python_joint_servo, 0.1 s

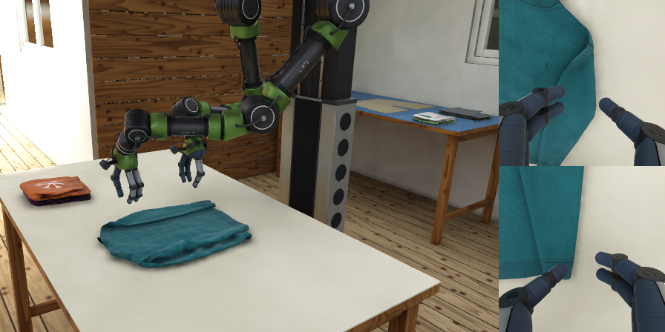R joints -3 -22 123 35 -92 99, 333 -155 89, 6 -8 -100, -5 -100 7, 34, tips 0 -26 146, 12 25 147, -12 25 147. L joints -31 31 60 33 -67 123, 576 -145 95, 0 0 -100, 14 -99 0, 42, tips 0 30 145, 12 -29 146, -12 -29 146. Torso joints 711. Base. Camera 1194 1069 609, -65 -70 -30, -74 67 3
right.servo_j([-0.056, -0.392, 2.146, 0.615, -1.610, 1.727])
right.gripper.move(0.034)
right.move_thumb(0.000, -0.026, 0.146)
right.move_index(0.012, 0.025, 0.147)
right.move_middle(-0.012, 0.025, 0.147)
left.servo_j([-0.546, 0.539, 1.051, 0.573, -1.172, 2.141])
left.gripper.move(0.042)
left.move_thumb(0.000, 0.030, 0.145)
left.move_index(0.012, -0.029, 0.146)
left.move_middle(-0.012, -0.029, 0.146)
torso.move(0.711)
base.move(0.000, 0.000, 0.000)

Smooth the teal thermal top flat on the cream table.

right.servo_j([-0.065, -0.400, 2.150, 0.650, -1.583, 1.804])
right.move_thumb(0.000, -0.027, 0.145)
left.servo_j([-0.572, 0.557, 1.012, 0.562, -1.145, 2.144])
left.gripper.move(0.043)
left.move_thumb(0.000, 0.031, 0.145)
